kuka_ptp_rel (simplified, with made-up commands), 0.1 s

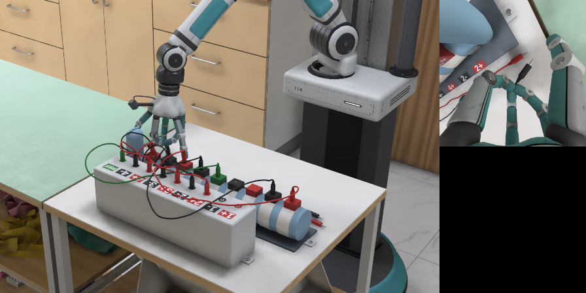R joints 28 31 104 9 36 143, 575 -245 48, 17 1 -98, -98 -4 -17, 0, tips 0 -7 135, 89 -29 145, 5 4 137, -6 4 136, -96 -31 142. Torso joints 608. Base. Camera 1972 957 1006, -72 -52 -46, -59 81 1

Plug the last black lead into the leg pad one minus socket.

PTP_REL {A1 -0.01, A2 -1.44, A3 -0.05, A4 0.12, A5 1.39, A6 -0.69}
SET_little({little_x 1.1, little_y 0.6, little_z 0.7})
